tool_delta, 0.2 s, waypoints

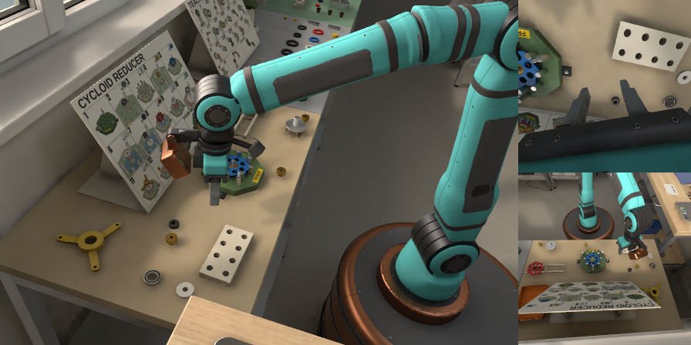R -38 633 675, 0 100 1, 10 1 -100, 50. Camera 1465, 6 64 76, 100 -10 0

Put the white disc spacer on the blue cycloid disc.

R479568520499500501501
